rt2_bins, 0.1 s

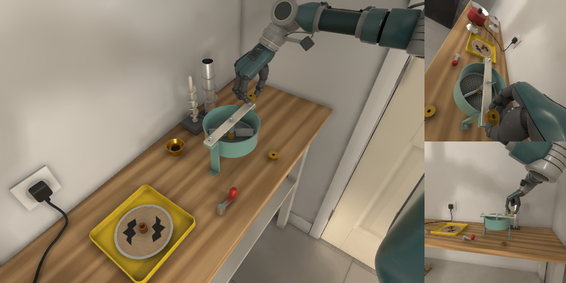R 531 -290 167, 2 0 -100, 25 97 0, 22, tips 15 29 124, 24 66 125, 6 66 125, -10 42 56, -22 41 51. Base. Camera 122 220 640, 53 -46 -71, -69 -73 -4

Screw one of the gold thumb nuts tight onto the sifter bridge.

0 128 128 128 128 128 128 237 128 128 128 128 128 128 128 128 128 128 128 128 128 128 128 128 128 128
